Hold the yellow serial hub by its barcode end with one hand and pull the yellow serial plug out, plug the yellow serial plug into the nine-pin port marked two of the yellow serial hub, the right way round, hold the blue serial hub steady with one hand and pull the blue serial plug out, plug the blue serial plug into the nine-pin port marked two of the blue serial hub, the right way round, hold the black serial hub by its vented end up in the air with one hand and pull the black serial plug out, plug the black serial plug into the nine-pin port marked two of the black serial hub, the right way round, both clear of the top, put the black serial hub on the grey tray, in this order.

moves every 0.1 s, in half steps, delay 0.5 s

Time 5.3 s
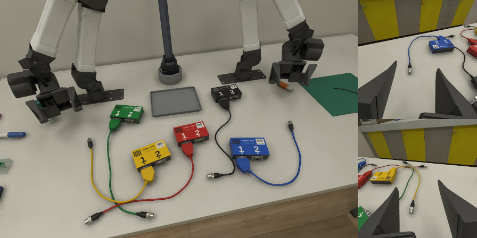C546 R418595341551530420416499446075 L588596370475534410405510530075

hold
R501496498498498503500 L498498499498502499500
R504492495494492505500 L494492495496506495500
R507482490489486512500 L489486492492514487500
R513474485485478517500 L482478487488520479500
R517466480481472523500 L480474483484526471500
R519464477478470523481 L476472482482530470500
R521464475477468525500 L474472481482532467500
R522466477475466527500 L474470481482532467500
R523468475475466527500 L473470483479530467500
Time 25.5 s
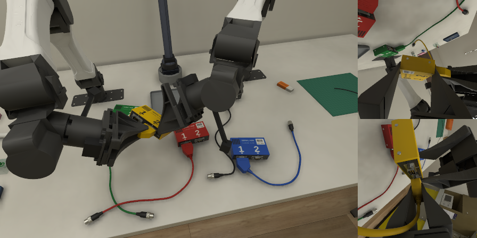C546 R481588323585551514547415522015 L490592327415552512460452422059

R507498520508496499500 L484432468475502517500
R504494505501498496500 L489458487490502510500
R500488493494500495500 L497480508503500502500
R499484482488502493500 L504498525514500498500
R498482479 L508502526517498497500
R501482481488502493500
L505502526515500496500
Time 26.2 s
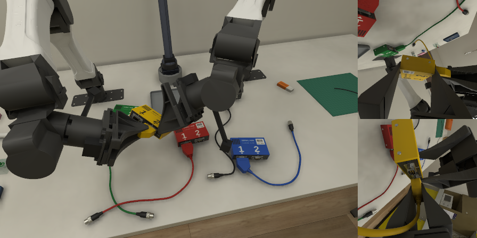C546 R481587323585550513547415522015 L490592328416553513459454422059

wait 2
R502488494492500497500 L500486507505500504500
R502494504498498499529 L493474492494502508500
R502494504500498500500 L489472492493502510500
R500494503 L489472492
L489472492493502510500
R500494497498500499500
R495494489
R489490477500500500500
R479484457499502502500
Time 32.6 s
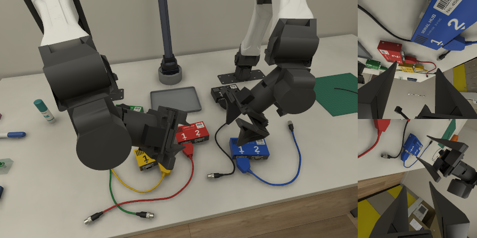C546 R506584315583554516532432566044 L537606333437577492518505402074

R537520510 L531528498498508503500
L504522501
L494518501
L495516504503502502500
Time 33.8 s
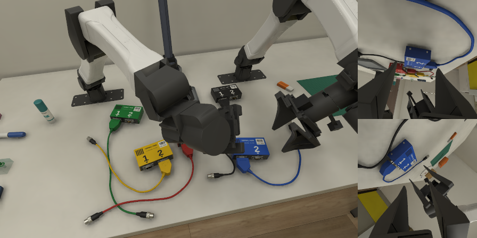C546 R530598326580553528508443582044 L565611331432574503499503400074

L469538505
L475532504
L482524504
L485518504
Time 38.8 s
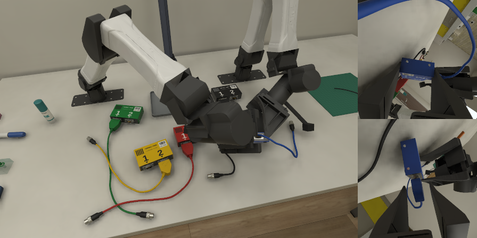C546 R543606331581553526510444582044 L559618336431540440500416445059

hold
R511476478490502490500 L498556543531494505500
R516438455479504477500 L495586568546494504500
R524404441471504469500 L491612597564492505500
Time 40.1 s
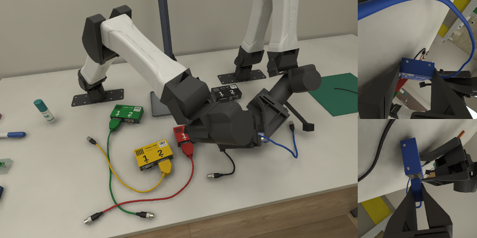C546 R543605330582552525511444582015 L558620337431542441499418443059

R508542526510492510500 L481678705617486506500
R502592534523492522500 L485658670601486505500
R496608539529492528500 L491636635585486505500
R492610544530492530500 L496614604568486505500
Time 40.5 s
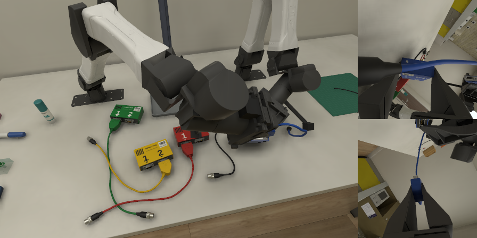C546 R546582315594534510504463593015 L558621338431543442499419441059

R492606548531492532500 L500592574554488505500
R495600551531492532500 L499570549541490505500
R504592555531492532500 L501542526525492506500
R518580553525494531500 L505518506514494505500
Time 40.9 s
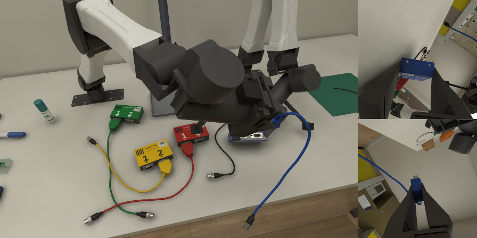C546 R546575314595530509501468595015 L558621338430542442498418442059

R539552538516496522500 L505514504510494503500
R555528520 L505514504510496503500
R556512509
R542510506
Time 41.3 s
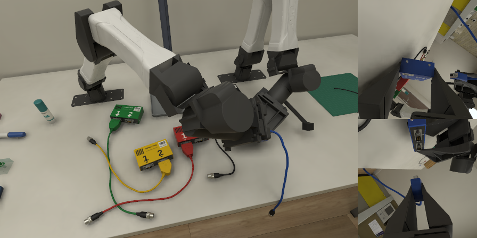C546 R544594323586547520507450586015 L558619337430540441498416445059

R524510508 L504516505509496502500
hold
hold
hold
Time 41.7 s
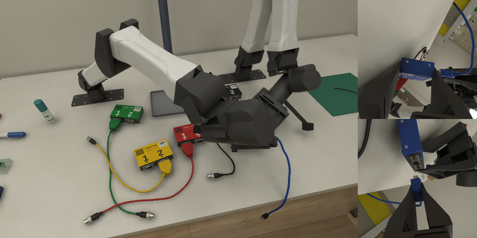C546 R550602328580554526511444582015 L559618337430540441499416445059

hold
hold
hold
hold
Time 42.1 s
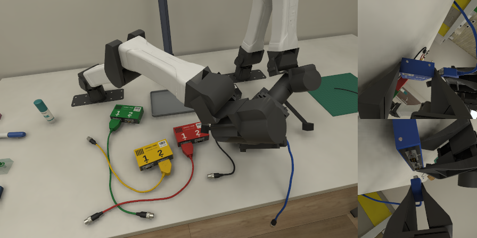C546 R554603328580554526511444582015 L559618337430540441499417445059

hold
hold
hold
hold
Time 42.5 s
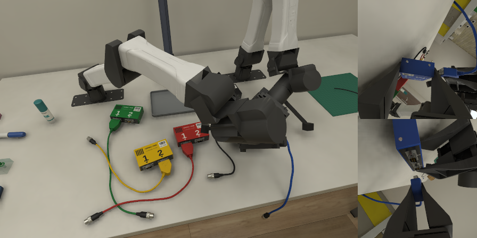C546 R554603328580554526511444582015 L559618337430540441499417445059

hold
hold
hold
hold
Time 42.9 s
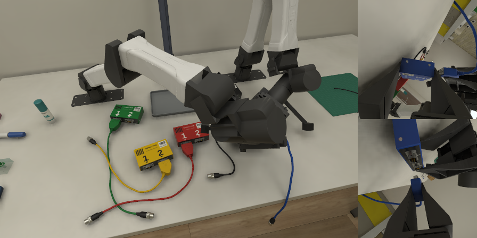C546 R554603328580554526511444582015 L559618337430540441499417445059

R503500510507498498500
R501494516510496493500
R501494516510494493500
hold
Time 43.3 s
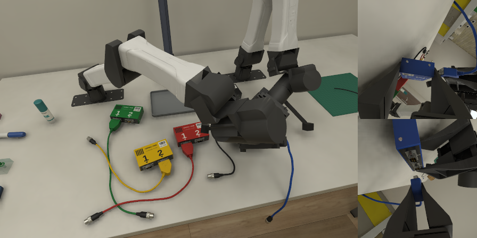C546 R554602328580554526511444582015 L559618337430540441499417445059

hold
hold
hold
hold
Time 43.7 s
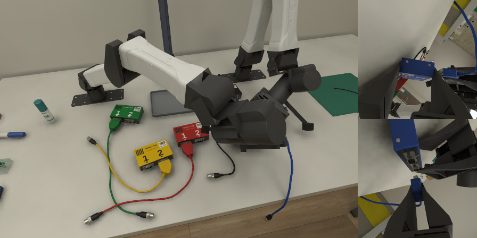C546 R554602329581552527510442581015 L559618337430540441499417445059

hold
hold
hold
hold
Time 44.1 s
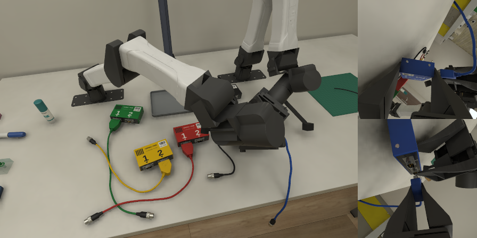C546 R554603330580551530508440580015 L559618337430540441499417445059

hold
hold
R500502507506496499500
R500516510510496500500
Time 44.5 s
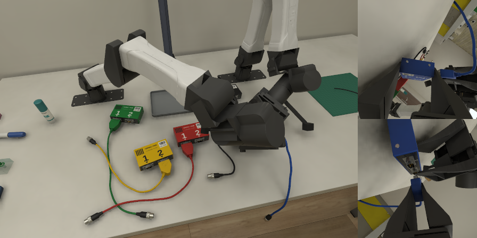C546 R554603330580551530508440580015 L559618337430540441499417445059

R503518510
R502518511507496500500 L505514504
R494540525515496511500 L507510498504496501500
R488566541520494520500 L510504493501496498500
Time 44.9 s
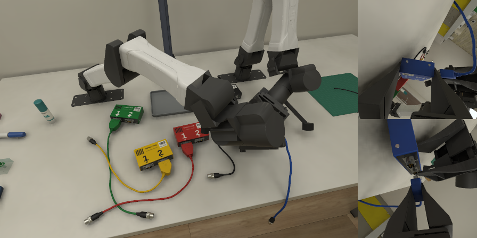C546 R554603330580551530508440580015 L559618337430540441499417445059

R485568544521494523500 L510502493500494497500
hold
hold
hold
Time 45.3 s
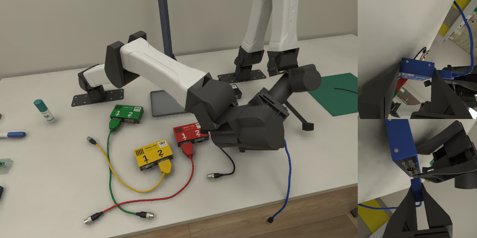C546 R554604331580551533507438578015 L559618337430540441499417445059

L510502493
hold
hold
hold
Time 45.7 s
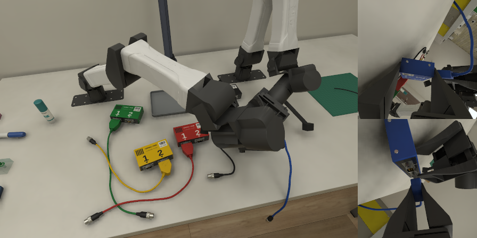C546 R554605332579551533508438578015 L559618336430540440499416445059

hold
hold
hold
R494540528509498514500 L506508499504496498500
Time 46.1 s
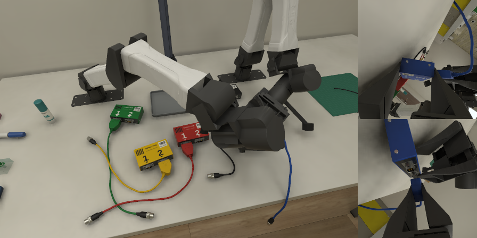C546 R554605332579551533508438578015 L559618336430540440499416445059

R499514514500502507500 L502512504506498499500
R504498505492504504500 L501514508507498500500
R507486498486506499500 L500516510509498502500
R507482498486506499500 L500518510
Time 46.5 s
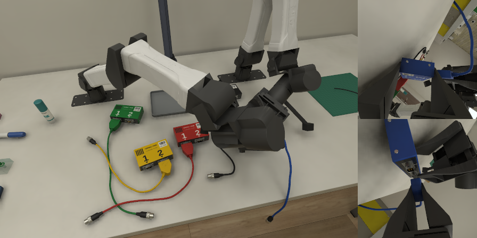C546 R554605332579551533508438578015 L559618336430540440499416445059

R506480499486504499500
hold
hold
hold
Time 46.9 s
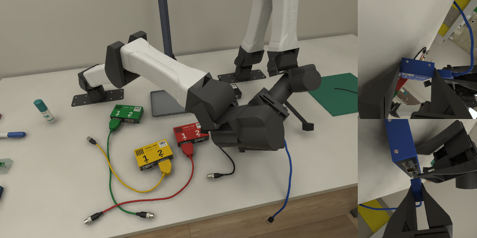C546 R554604331580551532508438578015 L558618337430540441499416445059

hold
hold
hold
hold
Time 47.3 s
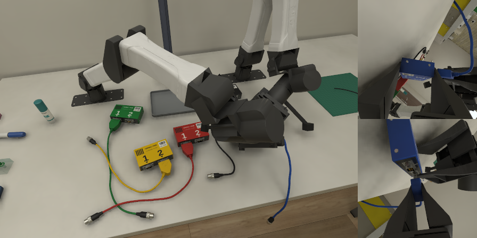C546 R554604331580554527512442581015 L558618337430540441499416445059

hold
hold
hold
hold
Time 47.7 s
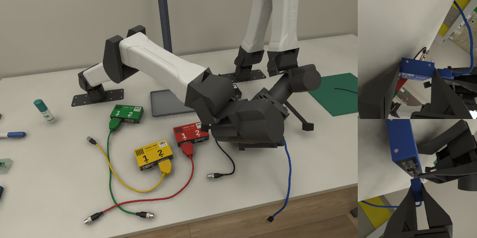C546 R554604331580554527512442581015 L558618337430540441499416445059

hold
R502492497495498496500
R501502496498498499500
R500504497
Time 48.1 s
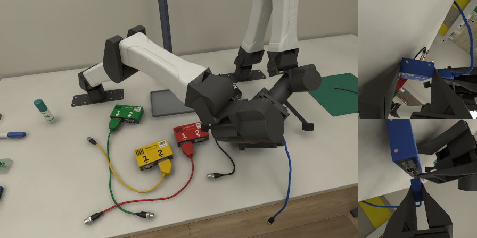C546 R554604331580554527512442581015 L558618337430540441499416445059

hold
hold
hold
hold
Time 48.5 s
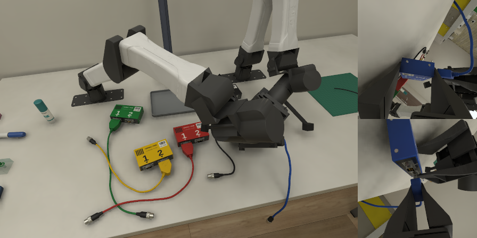C546 R554604331580554527512442581015 L558618337430540441499416445059

hold
hold
hold
hold
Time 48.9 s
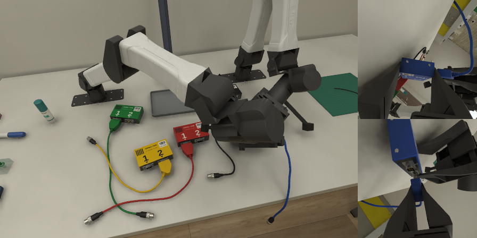C546 R554604331580554527511443581015 L558618337430540441499416445059

hold
hold
R501504498
R501504498500498500500
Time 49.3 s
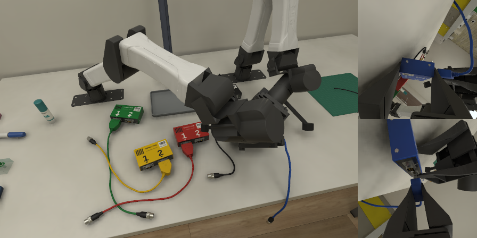C546 R554604331580554527511443581015 L558618337430540441499416445059

hold
hold
R501502498
hold
R501502498
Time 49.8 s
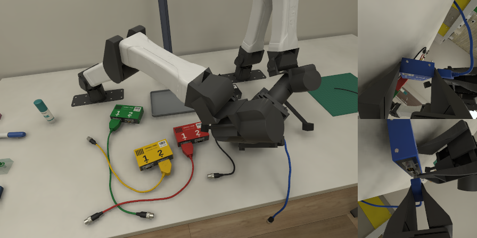C546 R554605330580554527511443581015 L558618337430540441499416445059

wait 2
R502492494497500498500
R500484490494502495500
R502484491
R502484491
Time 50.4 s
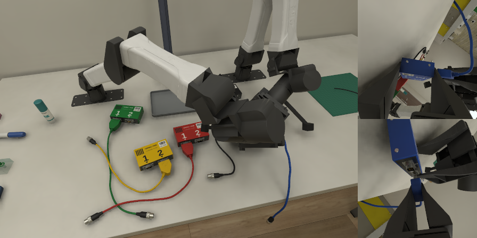C546 R554604330579554527512442581015 L558618337430540441499416445059

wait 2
R502492497500500497500
R503502502504498498500
R503504502504496498500
R501508506506496499500 L500516510
R492532521513496509500 L502510504506498499500
R483556537520494520500 L504504498502498497500
R479560539520494520500 L508504496
R480558537520496520500 L508504496501496498500
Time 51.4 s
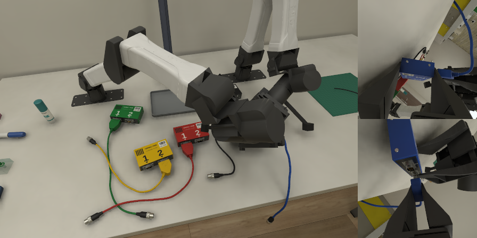C546 R554604330579554527511442581015 L558618337430540441499416445059

hold
R481558536519496519500
R481558536
hold
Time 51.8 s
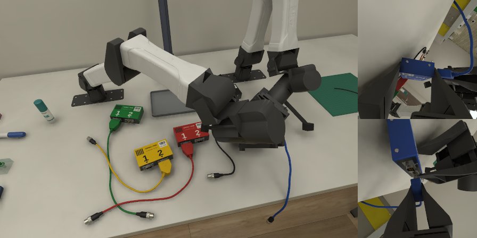C546 R554605331579555529511442580015 L558618337430540441499416445059

R479564539519496521500 L506502495501496498500
R469584559526496532500 L509496487498496496500
R456608584534494545500 L514490478492494494500
R440638609542492558500 L517482470489494492500
R425664636548492570500 L522472464483492490500
R407690665555490580500 L525464456478492489500
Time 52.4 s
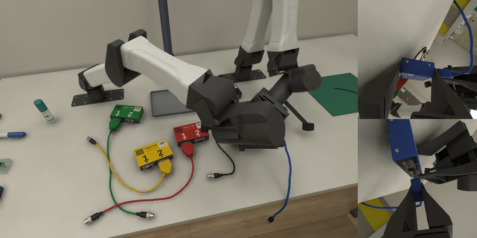C546 R554605332579554530511441580015 L558618337430540441498416446059

R389712689564488589500 L527458450477492488500
R382722698570488594500 L526456447475492487500
R378720701
R384712692569488592500 L528458451
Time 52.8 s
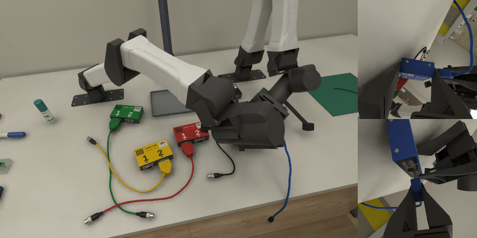C546 R553606332578555530511440580015 L558618336430540441498416446059

R394700678565486587500 L528466456479490487500
R411680655558488577500 L523476462485492489500
R429656634550490567500 L521488471492490491500
R444636610541492555500 L517498480498492493500
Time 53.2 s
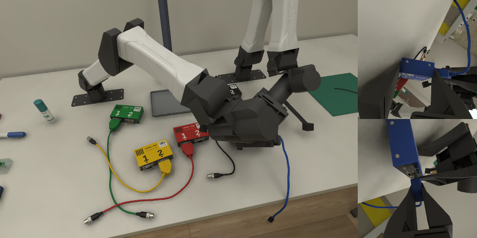C546 R553607334579554528512442580015 L558618336430540441497416446059

R458614588532492544500 L515510489504490495500
R471586566524494532500 L511520498510492497500
R485556544515496521500 L510530507516490499500
R497524525505498511500 L507540518522492501500
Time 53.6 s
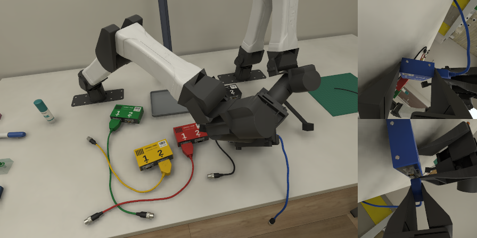C546 R553607334581553526512442581015 L558618336430540441497416446059

R506492505496500499500 L504548528528490503500
R513456485487502488500 L500558540534492505500
R520426470478504479500 L497568548540492507500
R520422465478504476500 L496570549540492507500
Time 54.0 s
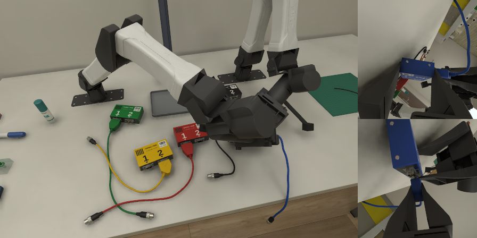C546 R553606333582552525512443581015 L558618337430540441498416446059

R521422468
hold
hold
R517438480483502483500 L498556540531494505500
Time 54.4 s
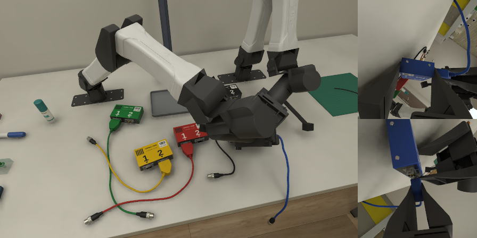C546 R554605332582551524512443582015 L558618337430540441498416445059

R515454489489500487500 L499544529525496503500
R511470495493500492500 L499530519516498502500
R508482503495500496529 L503520510509498502500
R506484502497500498500 L501518508
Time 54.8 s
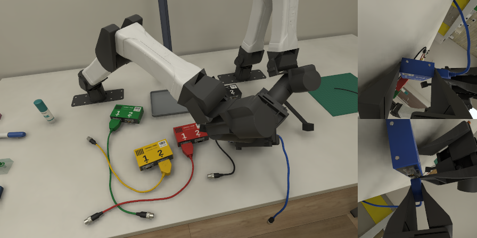C546 R553605331583551523512444582015 L558618337430540441498416445059

R506486502
L500518510
R504484501
R494476498498500496500 L501516508
R482468494500498497500
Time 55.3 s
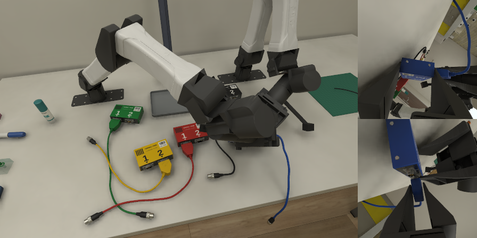C546 R554606332582552524512444582022 L558618336430540441498416446059

R464454491 L502510504513496499500
R446446483 L500506500517496500500
R442438475498500496500 L501512498528496498500
R447440478 L502518501538496498500
R462454487 L502522501548494498500
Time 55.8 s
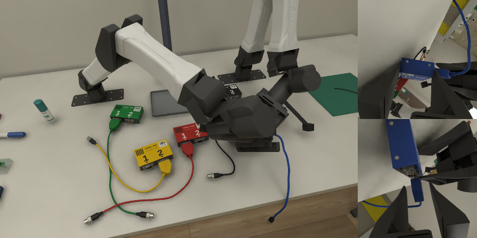C546 R553605331582552523512444582044 L558618336430539441498416446059

R476470495 L500524503554494497500
L502524501557496497500
L502524501558496495500
L502522501558498495500
